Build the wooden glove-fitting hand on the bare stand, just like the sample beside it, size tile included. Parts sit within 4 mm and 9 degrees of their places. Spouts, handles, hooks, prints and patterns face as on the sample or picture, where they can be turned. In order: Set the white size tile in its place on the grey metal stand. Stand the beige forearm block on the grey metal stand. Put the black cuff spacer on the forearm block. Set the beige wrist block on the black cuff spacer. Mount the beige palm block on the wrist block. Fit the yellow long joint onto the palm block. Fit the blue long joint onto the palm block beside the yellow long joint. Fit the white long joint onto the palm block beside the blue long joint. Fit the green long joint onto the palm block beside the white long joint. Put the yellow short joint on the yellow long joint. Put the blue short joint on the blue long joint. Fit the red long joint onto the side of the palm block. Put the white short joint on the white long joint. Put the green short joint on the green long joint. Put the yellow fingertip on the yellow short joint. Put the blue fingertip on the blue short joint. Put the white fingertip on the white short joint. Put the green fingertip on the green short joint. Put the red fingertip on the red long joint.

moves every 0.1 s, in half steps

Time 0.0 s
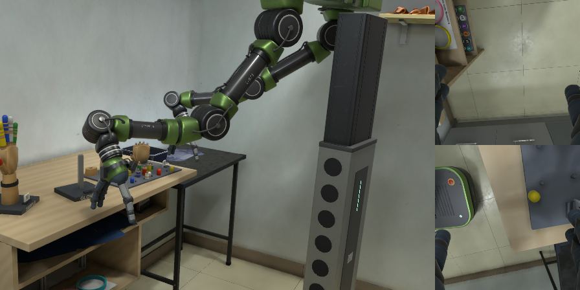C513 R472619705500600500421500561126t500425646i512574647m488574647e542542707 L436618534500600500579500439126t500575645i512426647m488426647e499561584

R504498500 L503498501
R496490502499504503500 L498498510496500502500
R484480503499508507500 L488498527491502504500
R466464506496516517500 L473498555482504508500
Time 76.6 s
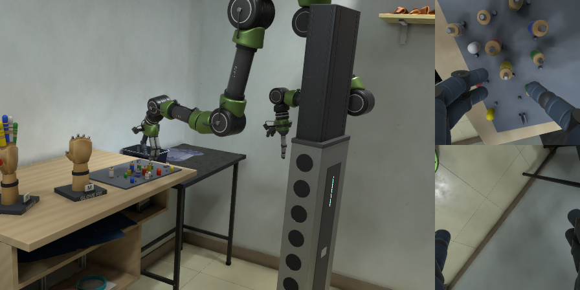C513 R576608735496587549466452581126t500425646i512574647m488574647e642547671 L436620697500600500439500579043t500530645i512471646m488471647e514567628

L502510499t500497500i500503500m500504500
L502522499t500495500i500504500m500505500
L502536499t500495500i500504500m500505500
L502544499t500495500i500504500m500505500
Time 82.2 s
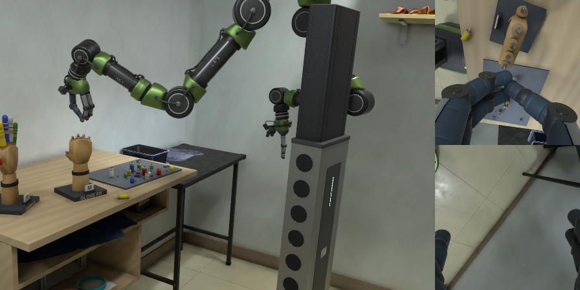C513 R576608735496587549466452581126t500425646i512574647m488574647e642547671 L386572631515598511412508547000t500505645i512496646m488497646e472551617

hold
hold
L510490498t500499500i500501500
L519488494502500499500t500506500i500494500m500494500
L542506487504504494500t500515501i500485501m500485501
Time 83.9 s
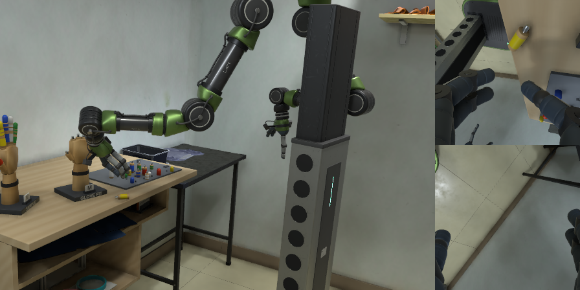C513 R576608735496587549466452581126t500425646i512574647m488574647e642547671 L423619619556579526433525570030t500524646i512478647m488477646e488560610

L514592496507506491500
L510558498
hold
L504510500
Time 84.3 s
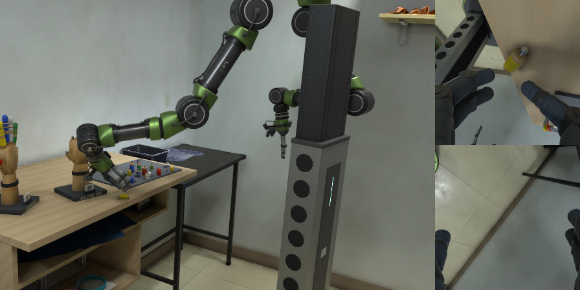C513 R576608735496587549466452581126t500425646i512574647m488574647e642547671 L424629618559576526435525572030t500524646i512478647m488477646e484557609

hold
hold
hold
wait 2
L502506499500502500500t500497499i500503499m500501500
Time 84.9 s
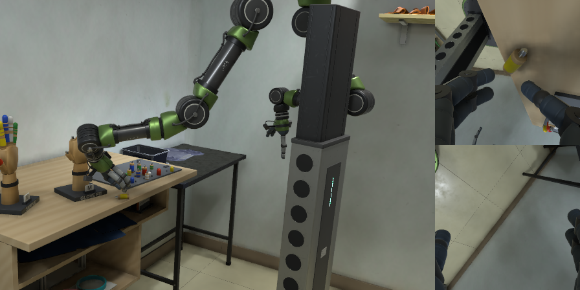C513 R576608735496587549466452581126t500425646i512574647m488574647e642547671 L424629618559577526435525572029t500524646i512478647m488477646e484557609

L502512499t500493498i500506498m500504499
L500518500t500497499i500502499m500501500
L500520500t500494498i500505499m500505499
L501522502t500500501i500500501m500500501
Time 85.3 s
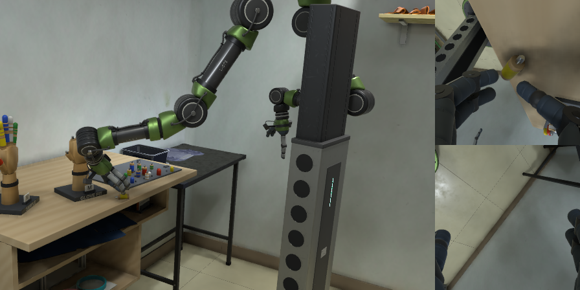C513 R576608735496587549466452581126t500425646i512574647m488574647e642547671 L424632618559577526436525572019t500518644i512483646m488481646e482556608

L501522502t500496499i500503499m500503499
L503520501t500503502i500497501m500499501
L503518501t500503501
L502514499498502501500
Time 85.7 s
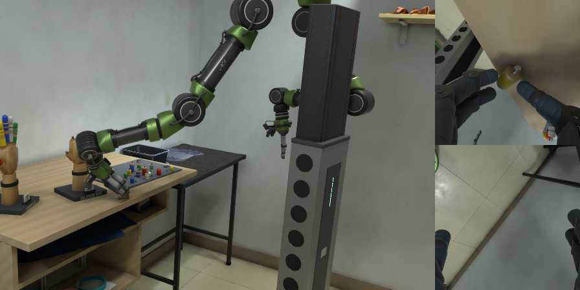C513 R576608735496587549466452581126t500425646i512574647m488574647e642547671 L424635618559577526436525573022t500520645i512481647m488480647e480556608

L502512499
hold
L503504501500500500500t500501500
hold
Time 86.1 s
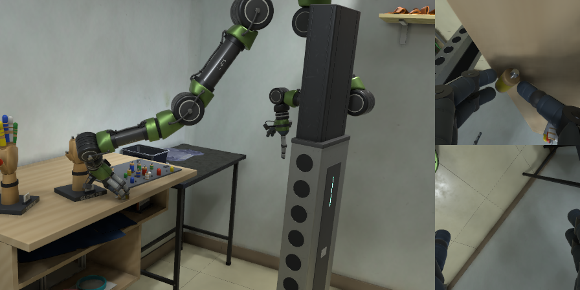C513 R576608735496587549466452581126t500425646i512574647m488574647e642547671 L423636618559577525436525573022t500519645i512480647m488480647e479555608

Lt500502501
Lt500503501
hold
Lt500498501i500504500m500505500
Lt500497501i500505500m500506500
Lt500496501i500505500m500506500
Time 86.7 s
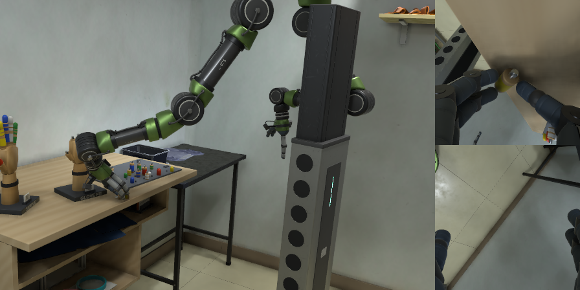C513 R576608735496587549466452581126t500425646i512574647m488574647e642547671 L423636618559577525436525573018t500518645i512483647m488483647e479555608

Lt500497499i500503499m500503499
Lt500491496i500508497m500508497
Lt500492497
Lt500492497i500508497m500507497
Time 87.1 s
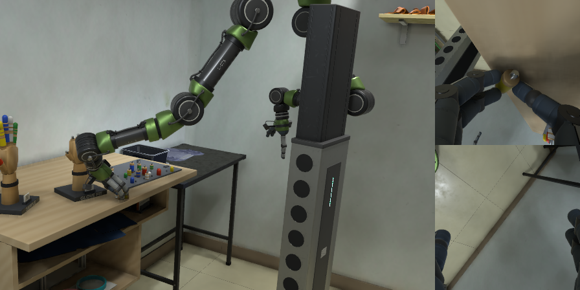C513 R576608735496587549466452581126t500425646i512574647m488574647e642547671 L423637618559577525436525573011t500514644i512485646m488486646e479555608

Lt500490497i500510497m500509497
hold
hold
L503498501t500492497i500509497
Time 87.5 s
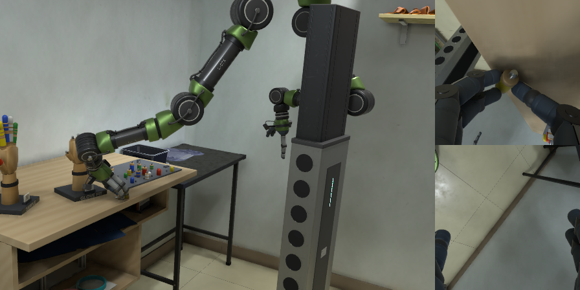C513 R576608735496587549466452581126t500425646i512574647m488574647e642547671 L423637618559577525436526573010t500513644i512485647m488486646e479555608

L503484501t500494497i500508497m500508497
L503466501t500495498i500507497m500507497
L502436504498502505500t500498500i500505499m500503499
L499410507497504512500i500505498
